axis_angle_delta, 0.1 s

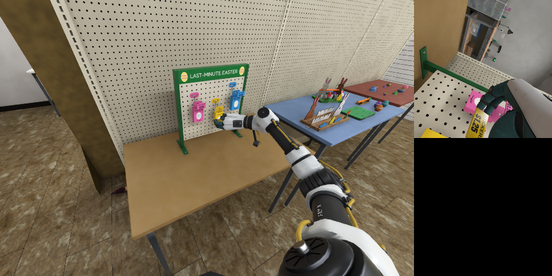R 606 -503 1040, 95 -14 -27, 15 99 2, 43, tips 15 15 124, 23 73 125, 6 74 125, -10 43 56, -22 42 51. Base. Head -34 34. Camera 90 -55 1438, 66 -46 -60, -56 -83 3

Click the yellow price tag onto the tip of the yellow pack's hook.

position: 0.7 -3.9 2.0; rotation: -0.24 -0.96 0.17 9.1; gripper: 2.9; thumb: 0.1 1.3 -0.1; index: -0.1 -0.7 -0.1; middle: 0.0 -0.6 -0.2; ring: 0.0 0.0 0.0; little: 0.0 0.0 0.0
base: 0.0 0.0 0.0
